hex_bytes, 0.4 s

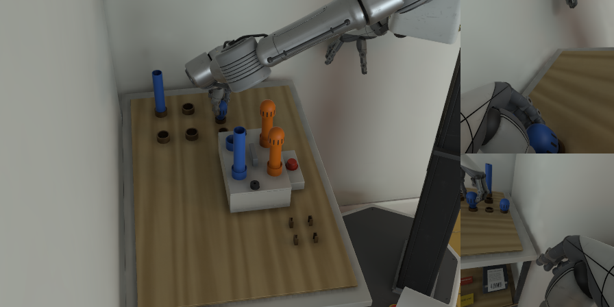R 368 1179 1704, -17 94 -28, -87 -1 49, 104, tips 9 -10 133, 25 112 135, 7 113 135, -11 113 131. L -40 1213 1535, 0 100 -1, -31 -1 -95, 34, tips 14 -25 134, 26 -76 135, 7 -76 135, -11 -43 68. Base. Camera 2079, -1 68 74, 100 1 0

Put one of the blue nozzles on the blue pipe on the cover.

8008008008008008000008008008008008008008008008008008008008EC9C85B58047F96DCCF97FF7EA8027FF81080080080E7FF8007F87C5800800800
